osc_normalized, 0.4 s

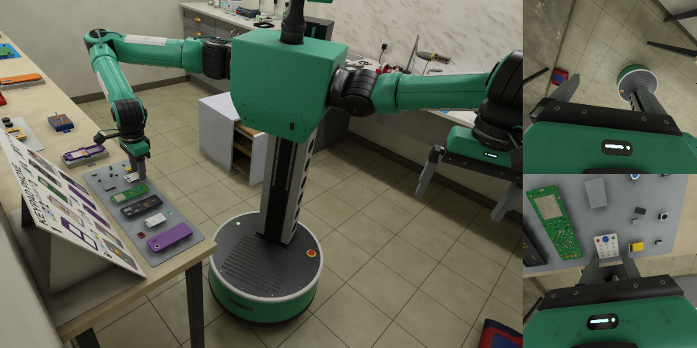R 428 -326 884, 0 1 -100, -37 -93 -1, 44. L 512 497 1191, 0 0 -100, 0 -100 0, 110. Base. Camera 1050 346 1521, -75 -30 -58, -43 90 9

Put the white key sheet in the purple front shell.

[-0.002, -0.001, 0.001, 0.000, 0.000, 0.000, 0.31, 0.000, 0.000, 0.000, 0.000, 0.000, 0.000, -1.00, 0.000, 0.000, 0.000]
